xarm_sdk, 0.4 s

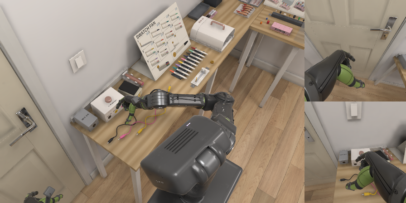R 465 -222 178, 26 54 -80, 90 -43 0, 56, tips 15 -2 124, 16 95 125, 6 43 75, -10 40 66, -21 39 60. L 457 220 188, 28 -53 -80, -88 -47 0, 54, tips 15 2 125, 15 -90 126, 6 -44 74, -10 -40 66, -21 -39 59. Base. Camera -6 221 1119, 34 -49 -80, -82 -58 1
right.set_servo_cartesian([464.8, -221.6, 178.1, 180.0, -37.1, 64.4])
right.set_gripper_position(499)
right.move_thumb(15.2, -2.1, 124.3)
right.move_index(15.6, 95.1, 125.0)
right.move_middle(5.8, 43.5, 74.7)
right.move_ring(-10.2, 39.8, 66.2)
right.move_little(-21.1, 38.9, 60.1)
left.set_servo_cartesian([457.0, 219.9, 187.8, 179.7, -37.0, -61.7])
left.set_gripper_position(481)
left.move_thumb(15.2, 2.3, 125.0)
left.move_index(15.1, -90.3, 125.7)
left.move_middle(6.3, -43.8, 74.3)
left.move_ring(-10.2, -40.1, 66.3)
left.move_little(-21.3, -39.3, 59.4)
base.move(0.0, 0.0, 0.0)

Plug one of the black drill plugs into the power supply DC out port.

right.set_servo_cartesian([476.3, -204.2, 113.0, 180.1, -37.1, 78.3])
right.set_gripper_position(254)
right.move_thumb(15.2, 17.6, 124.4)
right.move_index(15.5, 74.6, 125.3)
right.move_middle(5.8, 43.4, 74.6)
right.move_ring(-10.3, 40.2, 66.1)
right.move_little(-20.8, 38.9, 60.1)
left.set_servo_cartesian([457.2, 220.0, 187.7, 179.8, -36.9, -61.7])
left.set_gripper_position(281)
left.move_thumb(15.3, -13.7, 124.9)
left.move_index(15.1, -73.2, 125.7)
left.move_middle(6.3, -43.6, 74.8)
left.move_ring(-10.4, -40.2, 66.5)
left.move_little(-21.0, -39.4, 59.3)
base.move(0.1, 0.0, 0.0)
